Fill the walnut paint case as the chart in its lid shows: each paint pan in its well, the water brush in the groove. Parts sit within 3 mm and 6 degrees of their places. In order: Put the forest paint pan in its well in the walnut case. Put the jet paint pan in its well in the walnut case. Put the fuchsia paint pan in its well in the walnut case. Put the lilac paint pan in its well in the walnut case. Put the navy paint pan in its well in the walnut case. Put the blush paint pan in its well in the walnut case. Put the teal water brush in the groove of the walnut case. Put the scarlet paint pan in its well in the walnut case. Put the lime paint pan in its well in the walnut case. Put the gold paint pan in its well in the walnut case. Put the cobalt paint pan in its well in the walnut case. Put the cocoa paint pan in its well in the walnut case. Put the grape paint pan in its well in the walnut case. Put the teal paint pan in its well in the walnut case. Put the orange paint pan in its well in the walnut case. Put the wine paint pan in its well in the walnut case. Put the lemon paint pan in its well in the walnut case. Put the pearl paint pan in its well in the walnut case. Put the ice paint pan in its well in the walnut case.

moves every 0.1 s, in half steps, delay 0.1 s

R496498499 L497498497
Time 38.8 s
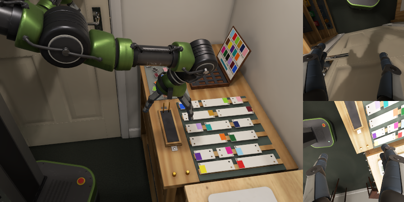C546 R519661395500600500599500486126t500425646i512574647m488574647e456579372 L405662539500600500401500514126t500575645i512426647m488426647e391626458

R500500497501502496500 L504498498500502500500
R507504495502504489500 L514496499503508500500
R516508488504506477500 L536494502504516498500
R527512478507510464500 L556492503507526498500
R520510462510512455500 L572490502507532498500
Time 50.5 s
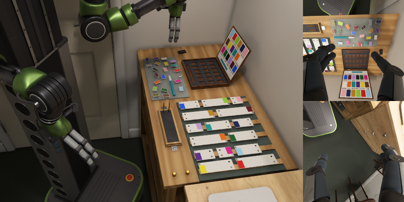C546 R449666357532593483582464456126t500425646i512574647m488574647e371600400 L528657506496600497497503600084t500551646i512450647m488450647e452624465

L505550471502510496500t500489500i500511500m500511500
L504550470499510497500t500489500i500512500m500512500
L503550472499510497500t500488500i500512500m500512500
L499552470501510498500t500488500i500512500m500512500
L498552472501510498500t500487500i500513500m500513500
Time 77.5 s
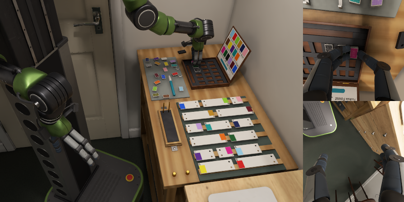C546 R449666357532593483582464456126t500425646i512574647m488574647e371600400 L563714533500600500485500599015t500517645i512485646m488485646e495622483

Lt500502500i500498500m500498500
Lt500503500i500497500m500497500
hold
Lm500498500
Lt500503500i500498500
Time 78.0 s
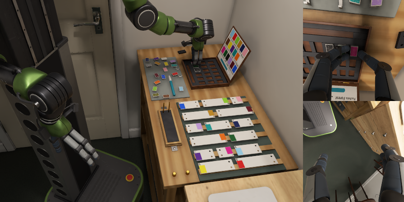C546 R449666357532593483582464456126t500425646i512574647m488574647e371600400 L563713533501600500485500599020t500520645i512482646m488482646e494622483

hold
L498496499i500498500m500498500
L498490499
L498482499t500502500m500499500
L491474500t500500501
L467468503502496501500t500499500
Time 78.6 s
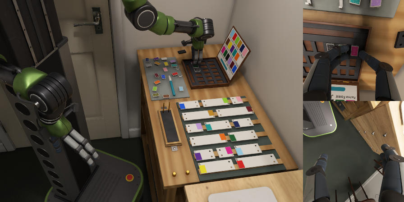C546 R449666357531593483582464456126t500425646i512574647m488574647e371600400 L563712533501600500485500599024t500522645i512480646m488480646e494622482

L438466507500490500500
L406474509500484500500m500499500
L387486510500480500500
L387504510500482500500
L401518510499484502500
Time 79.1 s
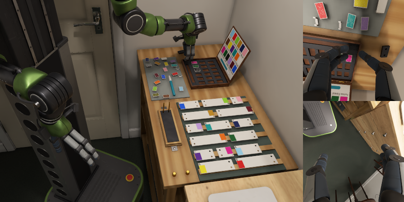C546 R449666357531593483583464456126t500425646i512574647m488574647e371600400 L549707535501600500478500597024t500521645i512480646m488480646e481625478

L429524507499488502500
L458524503
L479516501
L491508500502500501500
hold
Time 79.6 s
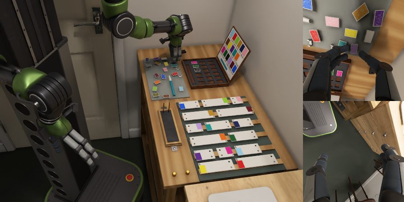C546 R449666357532593483582464456126t500425646i512574647m488574647e371600400 L535711536500600499470501595024t500521645i512480646m488480646e474626474

hold
hold
L500504504
L498510508
L498516508
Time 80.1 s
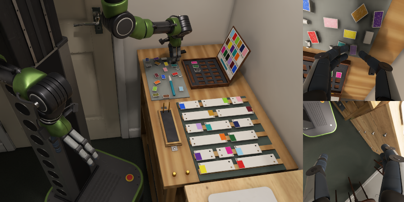C546 R449666357532593483582464456126t500425646i512574647m488574647e371600400 L534712537500600500470500595024t500521645i512480646m488480646e473626474

L498520504
L500520500
L500516500
L500510500
hold
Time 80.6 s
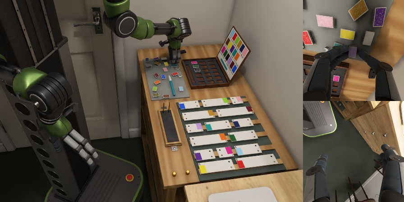C546 R449666357532593483582464456126t500425646i512574647m488574647e371600400 L534715538500600500470500595024t500521645i512481646m488479646e475625475

Li500498501
Li500498501
L499500497i500498501
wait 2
Lt500497500i500503500m500504500
Lt500496500i500505500
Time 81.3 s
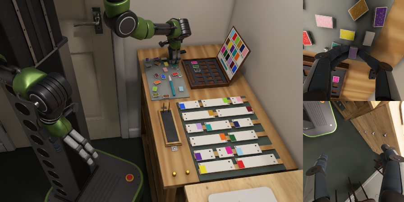C546 R449666357532593483582464456126t500425646i512574647m488574647e371600400 L534716538500600500470500595024t500521645i512480646m488479646e475625475

Lt500496500m500504500
Lt500499500i500502500m500501500
Lt500496499i500504499m500503499
Lt500495498i500504498m500504498
L499496502i500505499m500504499
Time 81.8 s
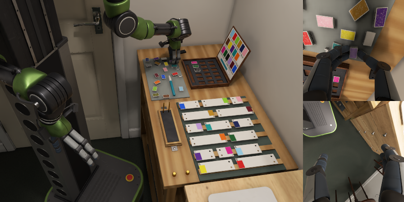C546 R449666356532593483582464456126t500425646i512574647m488574647e371600400 L534716537500600500470500595017t500517645i512483647m488483646e475625475

L500480500
L501462498i500504499
L505460494m500504499
L514470485500502500500
L533478470500504500500
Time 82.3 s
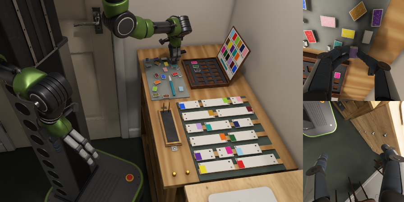C546 R449666357532593483582464456126t500425646i512574647m488574647e371600400 L535712537500600500470500595015t500516645i512484647m488484646e474626474

L555482454500508500500
L576486438500510500500
L589490426500512500500
L594496420498514499500
L594502420498514499500
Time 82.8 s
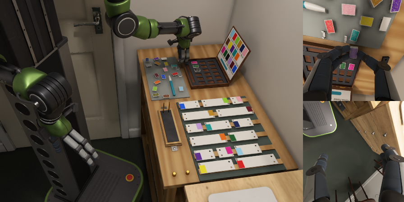C546 R449666357532593483582464456126t500425646i512574647m488574647e371600400 L547708527499600501475499597015t500517645i512484647m488484646e477625475

L587508425498512499500
L576510433498510499500
L556512450
L535512466500504500500
L517508484
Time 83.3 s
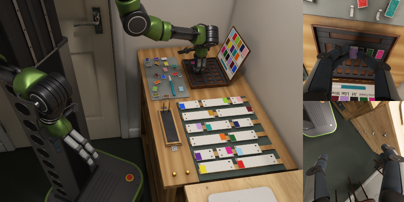C546 R449666357532593483582464456126t500425646i512574647m488574647e371600400 L565710512500600500484500599015t500517645i512484647m488484646e489623476

L505504494
L501500498
hold
hold
L497506501498502499500
L496512500
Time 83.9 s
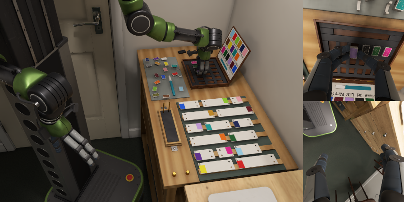C546 R449666357532593483582464456126t500425646i512574647m488574647e371600400 L567711510499600500484500599015t500517645i512484647m488484646e492623476

L496514500
L497512501501502498500
hold
hold
L498500499
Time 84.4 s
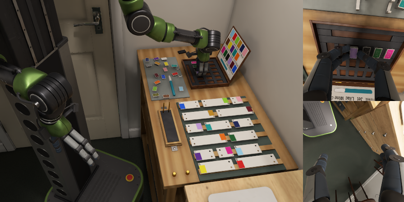C546 R449666357532593483582464456126t500425646i512574647m488574647e371600400 L566714511500600500486500599015t500517645i512484647m488484646e492623476

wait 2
Lt500498499i500502499m500502499
L500496500t500501500i500501500m500501500
L500494500t500501500i500498500m500498500
L498490499t500502500i500497500m500497500
L496482500500498500500t500502500
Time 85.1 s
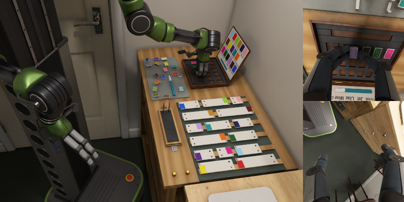C546 R449666357532593483582464456126t500425646i512574647m488574647e371600400 L567713511500600500486500599018t500518645i512483647m488483646e492623476

L487476503500494500500i500498500m500498500
L466472514500480500500i500498500
L438474525500464500500t500501500m500499500
L412478536500446500500t500501501
L398482543500434500500
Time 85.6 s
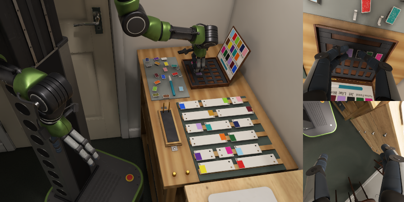C546 R449666357531593483583464456126t500425646i512574647m488574647e371600400 L560708513501600500472500596023t500520645i512480647m488480646e487624475

L389486547500428500500
L389492547499426502500
L387496546499426502500
L389498547501426503500
L389500547501426503500
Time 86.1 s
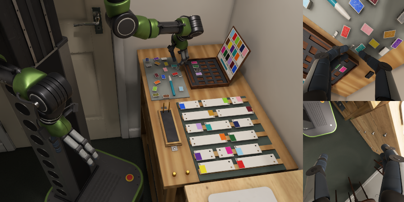C546 R449666357532593483582464456126t500425646i512574647m488574647e371600400 L537706524501600499427501568024t500521646i512480647m488480646e476625474

L386504548501426503500
L386508548500426500500
L384512547500426500500
L393514543500434500500
L407518538501446503500
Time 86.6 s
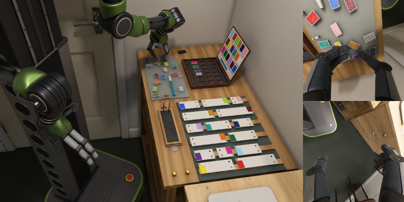C546 R449666357532593483582464456126t500425646i512574647m488574647e372600400 L512708534501600500402501520024t500521646i512480647m488480646e471626473

L433518527501464503500
L457516519501478503500
L478510509
hold
hold
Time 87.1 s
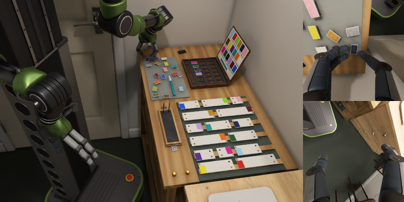C546 R449666357532593483582464456126t500425646i512574647m488574647e372600400 L501711539500600500400500498024t500521646i512480647m488480646e471626474

hold
hold
L499510497500498500500
L497520496
L498526499
L498524499
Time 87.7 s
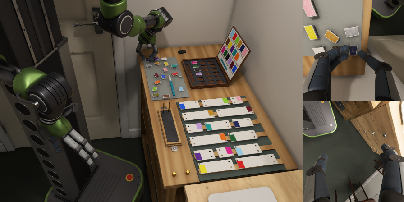C546 R449666357532593483582464456126t500425646i512574647m488574647e371600400 L500714539500600500400500497024t500521646i512480647m488480646e472626474

hold
hold
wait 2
Lt500495500i500505500m500504500
hold
Lt500499499i500505500m500504500
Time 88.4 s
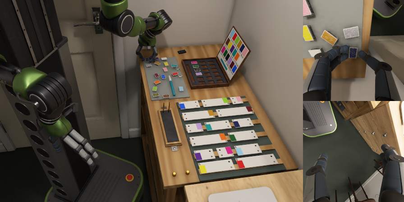C546 R449666357532593483582464456126t500425646i512574647m488574647e371600400 L500716539500600500400500497022t500520646i512481647m488481646e472626475

L501502498t500496498i500501499m500500499
Lt500493497i500502499m500502499
hold
L501490498
L501470498
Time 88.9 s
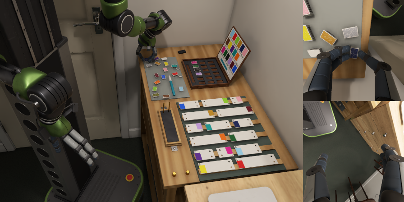C546 R449666357532593483582464456126t500425646i512574647m488574647e371600400 L500716539500600500400500497017t500518645i512485646m488484646e472626475

L505460498i500502499m500502499
L513466496500504500500t500496499i500503499m500503499
L531478487500512500500
L554486478500524500500
L579488468500536500500
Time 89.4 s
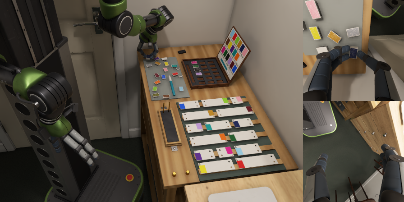C546 R449666357532593483582464456126t500425646i512574647m488574647e371600400 L501711539500600500400500498015t500516645i512484646m488483646e471626473

L599488463500546500500
L610490459500554500500
L616492457498556499500
L616494456499558497500
L616496456499558497500
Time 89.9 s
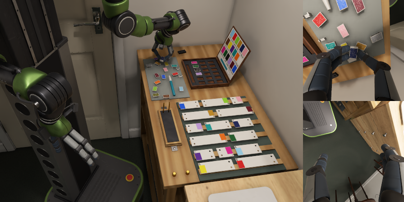C546 R449666357532593483582464456126t500425646i512574647m488574647e371600400 L520708532499600500404499528015t500516645i512484646m488483646e475625475

L616498456499558497500
L616498457500558500500
L616498457500558500500
L616500456500558500500
L616500456499556497500
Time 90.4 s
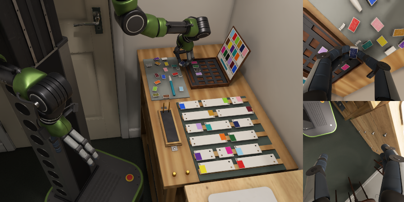C546 R449666357532593483582464456126t500425646i512574647m488574647e371600400 L548708522499600500428499569015t500516645i512484646m488483646e486624478

L616502456499556497500
L616502457499554497500
L614504456501554498500
L608506458500550500500
L600508461500544500500
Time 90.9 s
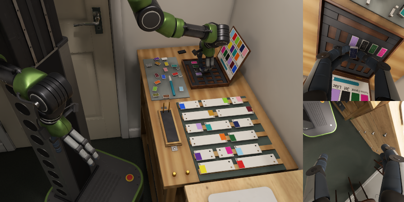C546 R449666357532593483582464456126t500425646i512574647m488574647e371600400 L573709512500600500462500593015t500516645i512484646m488483646e503619478

L581510469498534499500
L556510477499522497500
L531506487
L514502494
hold
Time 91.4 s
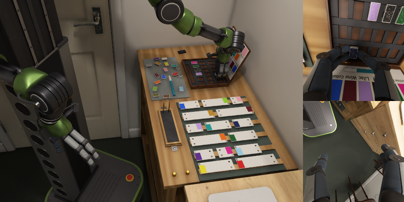C546 R450666357531593483583464456126t500425646i512574647m488574647e371600400 L589711506500600500484500599015t500516645i512484646m488483646e519611478

hold
L497498501500500500500
hold
hold
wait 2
Lt500497500i500504499m500504499
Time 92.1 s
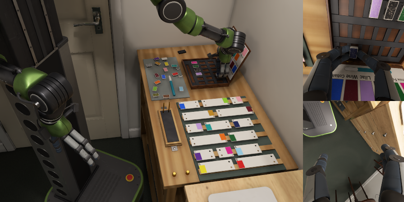C546 R450666357531593483583464456126t500425646i512574647m488574647e371600400 L591711506500600500485500599015t500516645i512484646m488483646e520611478

L496496498
hold
hold
L496498500t500495499i500504499m500504499
hold
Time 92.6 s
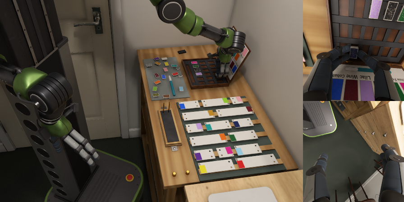C546 R450666357531593483583464456126t500425646i512574647m488574647e371600400 L590711506500600500485500599015t500517646i512485646m488484646e520611478

hold
L498498499
L498500499
L499508502
L499512502500498500500
L499514502
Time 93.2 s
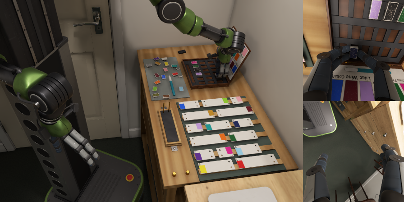C546 R449666357531593483583464456126t500425646i512574647m488574647e371600400 L590712506500600500485500599015t500517646i512485646m488484646e520611478

L498510499
hold
hold
hold
Lt500496498i500503499m500503499
Lt500499500i500501500m500501500
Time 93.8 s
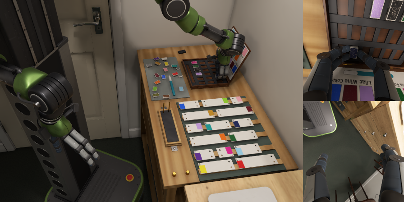C546 R450666357531593483583464456126t500425646i512574647m488574647e371600400 L590714506500600500484500599015t500517646i512485646m488484646e523609479

Lt500501500i500499500m500499500
Lt500502500i500498500m500498500
Lt500503500i500496500m500496500
L497496501t500503500
Lt500503500m500498500
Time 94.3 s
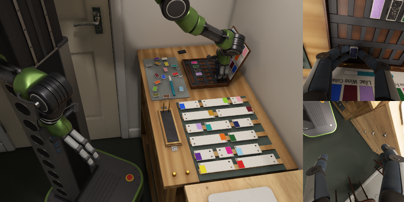C546 R450666357531593483583464456126t500425646i512574647m488574647e371600400 L590714506500600500484500599020t500519646i512482646m488482646e523609479

hold
hold
L498494499
L498490499
L496482500
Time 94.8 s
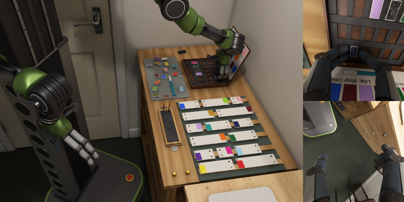C546 R450666357531593483583464456126t500425646i512574647m488574647e371600400 L590713506500600500484500599025t500522646i512480647m488480646e522609479

L488476501500494500500
L469472504500480500500
L442474509500462500500
L421478514500446500500
L409482517500434500500
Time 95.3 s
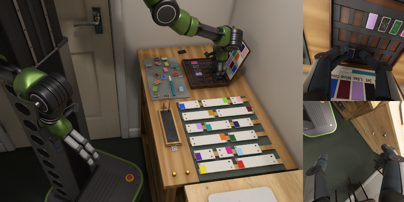C546 R450666357531593483583464456126t500425646i512574647m488574647e371600400 L584709507500600500470500596025t500522646i512480647m488480646e515614478

L406486518500430500500
L404490517500428500500
L404494517500428500500
L404496517499426502500
L404498517499426502500
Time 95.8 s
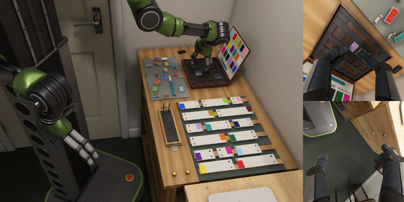C546 R449666357531593483583464456126t500425646i512574647m488574647e371600400 L564707511501600500426501568025t500522646i512480647m488480646e500620479

L403500519499428502500
L403502519500428500500
L403504519500428500500
L402506518500428500500
L402508518500430500500
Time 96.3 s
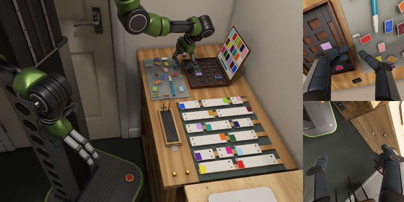C546 R449666357532593483582464456126t500425646i512574647m488574647e372600400 L544707515501600500402501520025t500522646i512480647m488480646e487624478

L404512517501434498500
L412516514501442498500
L432518511500458500500
L456516507499474502500
L478510504
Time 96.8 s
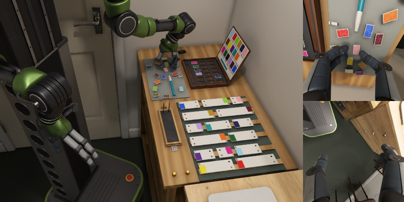C546 R449666357532593483582464456126t500425646i512574647m488574647e371600400 L525710519502600500403502477025t500522646i512480647m488480646e476625475

hold
hold
hold
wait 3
L500500500
hold
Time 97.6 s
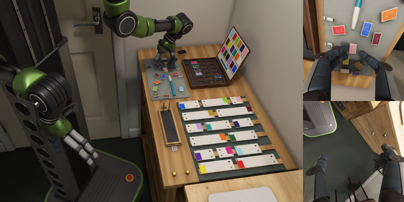C546 R449666357532593483582464456126t500425646i512574647m488574647e371600400 L524711519501600500403501474025t500522646i512480647m488480646e475625475

hold
L501500498
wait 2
L502504496499500502500
L504510496499498502500
L504516497
L503520499
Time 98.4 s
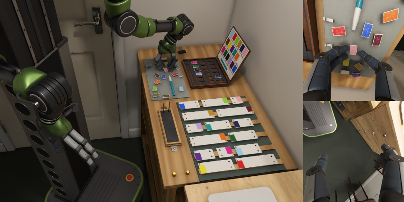C546 R449666357532593483582464456126t500425646i512574647m488574647e371600400 L524712519500600500404500474025t500522646i512480647m488480646e476625476

L501520498
L501516498
L498510499
L498504499
hold
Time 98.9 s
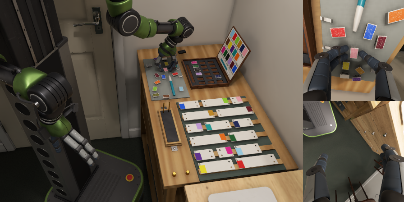C546 R449666357532593483582464456126t500425646i512574647m488574647e371600400 L525716519500600500404500473024t500522646i512480647m488480646e478625477

hold
Lt500494500i500505500m500504501
hold
Li500505500m500505500
Lt500495498i500502499m500503499
Lt500492497i500504498m500505498
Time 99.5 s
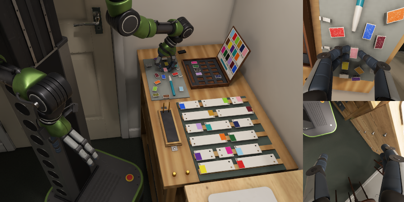C546 R449666356532593483582464456126t500425646i512574647m488574647e371600400 L524716519500600500404500473017t500519646i512484647m488484647e478625477

hold
L502490501t500494498i500504499
L500472500
L504462497501504498500
L510466494504508497500
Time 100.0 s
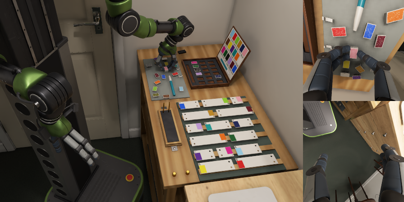C546 R449666357532593483582464456126t500425646i512574647m488574647e371600400 L525714519500600500404500473015t500517645i512485646m488484646e477625477

L528476489504520497500
L548482484500534500500
L568486481499548502500
L582490474499560502500
L588492473499568502500
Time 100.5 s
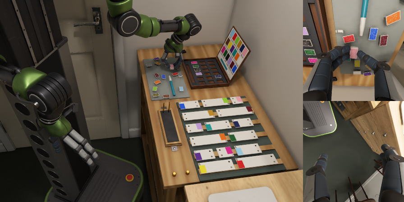C546 R449666357532593483582464456126t500425646i512574647m488574647e371600400 L533709516501600501400501495015t500517645i512485646m488484646e479625476

L591494470500570500500
L591494470500572500500
L591496470500572500500
L591496470500572500500
L590498472500572500500
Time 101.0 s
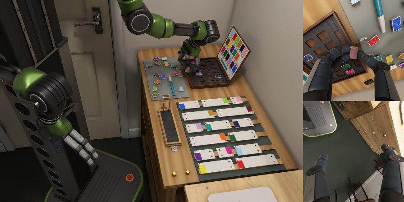C546 R449666357532593483582464456126t500425646i512574647m488574647e371600400 L553708510500600500411500546015t500517645i512485646m488484646e490623478

L591500470500572500500
L593500471500572500500
L593502471501572498500
L596502470501572498500
L593506471500568500500
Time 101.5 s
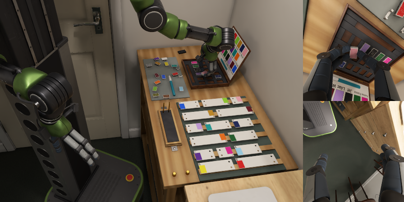C546 R449666357531593483582464456126t500425646i512574647m488574647e371600400 L574708504500600500448500585015t500517645i512485646m488484646e503619477

L589508471500562500500
L573510476498548499500
L554510482499532497500
L532506489499518497500
hold
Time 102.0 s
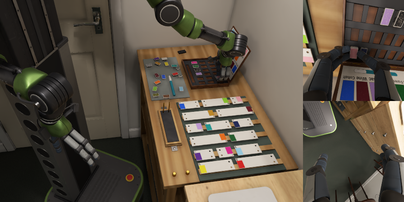C546 R450666356531593483583464456126t500425646i512574647m488574647e371600400 L590711499499600500483500599015t500517645i512485646m488484646e518612475

hold
hold
hold
hold
L497506501500498500500
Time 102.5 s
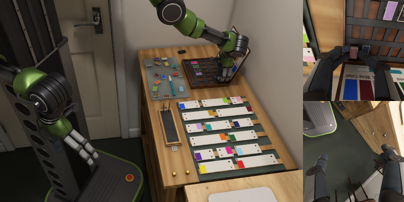C546 R449666357531593483582464456126t500425646i512574647m488574647e371600400 L591711498500600500486500599015t500517645i512485646m488484646e520611475

L496512503
L496514503
L497512501
hold
hold
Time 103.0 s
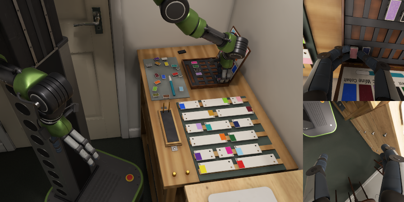C546 R450666357531593483583464456126t500425646i512574647m488574647e371600400 L591714499500600500485500599015t500517645i512485646m488484646e523609475

Lt500496499i500505499
hold
hold
Lt500498499i500502499m500502499
Lt500499500i500499500m500499500
